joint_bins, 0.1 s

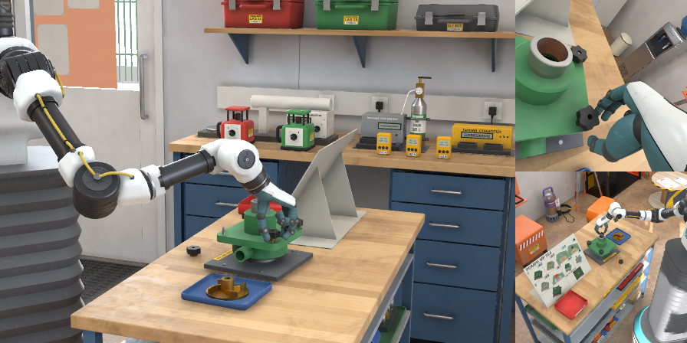R joints 12 45 94 44 -67 2, 489 -487 110, 0 0 -100, 100 0 0, 31, tips 15 24 124, 24 70 125, 6 70 126, -10 40 67, -21 39 60. Torso joints 461. Base. Camera -380 -1958 615, 48 86 -20, 87 -48 1

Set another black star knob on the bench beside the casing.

128 120 136 118 121 133 81 128 128 128 128 128 128 128 128 128 128 128 128 128 128 128 128 128 128 128
